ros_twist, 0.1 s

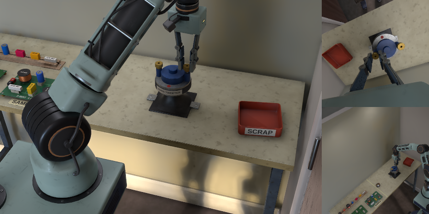R 564 -124 164, 0 -1 -100, 11 99 -1, 23. Base. Camera -527 -402 944, 72 24 -64, 30 -95 -2

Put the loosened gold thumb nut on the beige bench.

twist: {linear: {x: 0.000, y: 0.000, z: 0.030}, angular: {x: 0.00, y: 0.00, z: 0.00}}
gripper: {position: 0.015}
cmd_vel: {linear: {x: 0.000, y: 0.000}, angular: {z: 0.00}}
